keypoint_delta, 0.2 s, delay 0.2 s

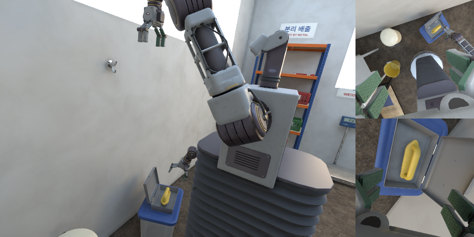R 74 787 1226, -41 91 8, -90 -41 14, 112. L -130 -93 902, 0 100 0, 53 0 84, 112. Camera 1269, 3 27 96, 99 -11 0

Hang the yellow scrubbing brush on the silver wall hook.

R500543500 L500544500500500500500500500
